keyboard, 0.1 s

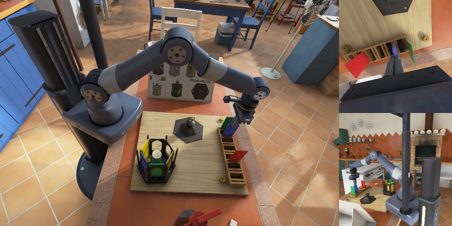R 360 599 472, 0 100 1, 2 -1 100, 2. Base. Camera 748, 6 75 66, 100 -8 0

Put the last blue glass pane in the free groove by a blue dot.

> a1 r6 x2
